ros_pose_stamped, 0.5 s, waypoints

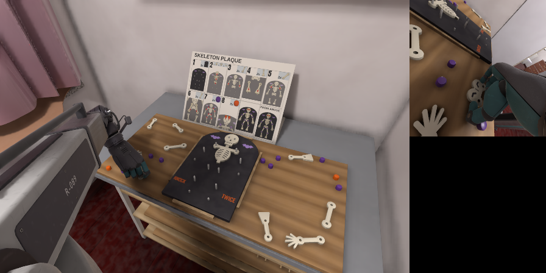R 356 403 775, 0 -1 -100, 10 -99 1, 27, tips 16 15 107, 16 80 108, 7 34 81, -9 30 74, -17 31 66. Base. Camera 194 -149 1382, 49 57 -66, 72 -69 -6
pose: {position: {x: 0.3561, y: 0.4027, z: 0.7753}, orientation: {x: 0.999, y: 0.052, z: 0.000, w: 0.004}}
gripper: {position: 0.0266}
thumb: {thumb_x: 0.0156, thumb_y: 0.0153, thumb_z: 0.1071}
index: {index_x: 0.0156, index_y: 0.0802, index_z: 0.1076}
middle: {middle_x: 0.0065, middle_y: 0.0336, middle_z: 0.0813}
ring: {ring_x: -0.0085, ring_y: 0.0301, ring_z: 0.0740}
little: {little_x: -0.0174, little_y: 0.0305, little_z: 0.0656}
base: {forward: 0.0000, left: 0.0000, turn_left: 0.000}

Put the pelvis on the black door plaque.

pose: {position: {x: 0.3563, y: 0.4024, z: 0.7852}, orientation: {x: 0.999, y: 0.053, z: 0.000, w: 0.004}}
gripper: {position: 0.0230}
thumb: {thumb_x: 0.0157, thumb_y: 0.0170, thumb_z: 0.1081}
index: {index_x: 0.0158, index_y: 0.0774, index_z: 0.1079}
middle: {middle_x: 0.0065, middle_y: 0.0330, middle_z: 0.0766}
ring: {ring_x: -0.0084, ring_y: 0.0295, ring_z: 0.0691}
little: {little_x: -0.0163, little_y: 0.0315, little_z: 0.0629}
